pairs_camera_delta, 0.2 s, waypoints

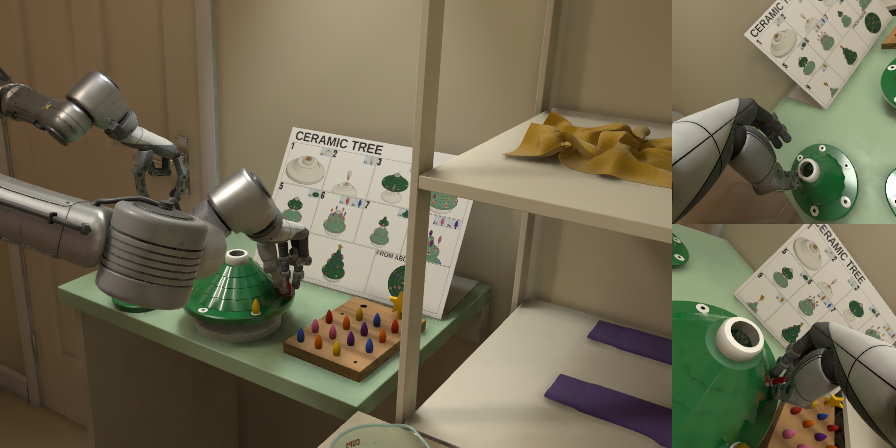R -84 103 1324, 14 91 39, 39 -42 82, 10, tips 16 36 135, 27 61 136, 7 62 135, -11 46 62. L -348 -58 1521, -3 93 36, -82 19 -54, 43, tips 14 -21 134, 26 -80 136, 7 -80 135, -11 -43 71. Base. Camera 655, 2 -93 -36

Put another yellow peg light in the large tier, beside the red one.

R: grip=+5 thumb thumb_x=+0 thumb_y=-1 thumb_z=+0 index index_x=-1 index_y=+5 index_z=+0 middle middle_x=+0 middle_y=+3 middle_z=+0 ring ring_x=+0 ring_y=-1 ring_z=+4 | L: grip=+1 thumb thumb_x=+0 thumb_y=+0 thumb_z=+0 index index_x=+0 index_y=-1 index_z=-1 middle middle_x=+0 middle_y=+0 middle_z=+0 ring ring_x=+0 ring_y=+0 ring_z=+0 | base forward=+0 left=+0 turn_left=+0.0
